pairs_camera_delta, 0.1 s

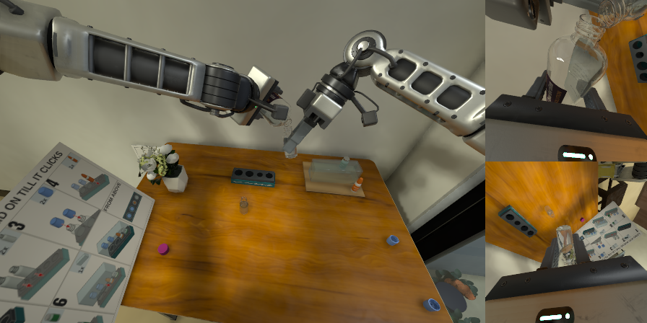R 106 -38 438, -53 72 44, -25 36 -90, 26. L 67 -147 489, 50 -14 85, -53 73 43, 60. Base. Camera 567, 0 -71 -70

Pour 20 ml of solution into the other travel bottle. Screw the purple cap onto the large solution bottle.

R: position x=+0 y=+0 z=+0 grip=-10 | L: position x=+0 y=+0 z=+0 rotation rx=+0.0 ry=+0.0 rz=+0.0 grip=-10 | base forward=+0 left=+0 turn_left=+0.0
